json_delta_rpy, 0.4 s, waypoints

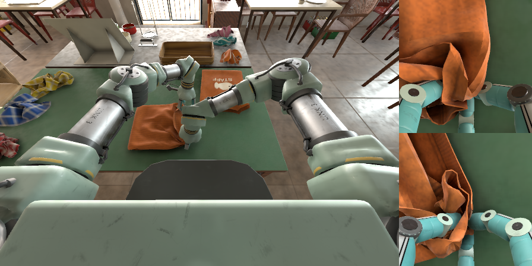R 400 51 817, 14 14 -98, -68 -70 -20, 7, tips 0 -14 144, 9 6 143, -8 6 143. L 610 82 815, -7 16 -99, 94 34 -1, 5, tips 0 11 143, 10 -5 143, -8 -4 142. Base. Head 0 58. Camera 96 0 1385, 53 0 -85, 0 -100 0

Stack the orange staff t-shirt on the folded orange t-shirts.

{"right": {"position": {"x": 0.0, "y": 0.0, "z": 6.0}, "rotation": {"roll": 0.0, "pitch": 0.1, "yaw": 0.0}, "grip": 0.16, "thumb": {"thumb_x": 0.0, "thumb_y": 25.2, "thumb_z": -16.0}, "index": {"index_x": -28.4, "index_y": -17.3, "index_z": -24.0}, "middle": {"middle_x": 28.6, "middle_y": -16.9, "middle_z": -25.1}}, "left": {"position": {"x": 0.0, "y": 0.0, "z": 6.0}, "grip": 0.16, "thumb": {"thumb_x": 0.0, "thumb_y": -22.2, "thumb_z": -14.3}, "index": {"index_x": -29.5, "index_y": 16.6, "index_z": -25.2}, "middle": {"middle_x": 28.8, "middle_y": 15.3, "middle_z": -24.1}}, "base": {"forward": -0.1, "left": -0.2, "turn_left": 0.0}, "head": {"pan": -0.2, "tilt": -0.1}}
